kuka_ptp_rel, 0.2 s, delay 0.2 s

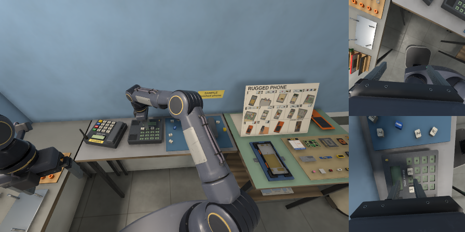R joints -12 66 9 52 -34 76 138, 615 -72 69, -4 -11 -99, -95 32 0, 35. L joints -31 -10 -13 112 -21 85 21, 300 233 289, 0 0 -100, 0 -100 0, 110. Torso joints 538. Base. Camera 48 -27 703, 65 -25 -72, -35 -94 0

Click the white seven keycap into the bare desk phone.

R: PTP_REL {A1 6.54, A2 -3.07, A3 1.65, A4 1.93, A5 0.17, A6 -2.13, A7 -4.78}
L: PTP_REL {A1 -0.01, A2 -0.01, A3 0.01, A4 -0.11, A5 0.01, A6 0.11, A7 -0.02}
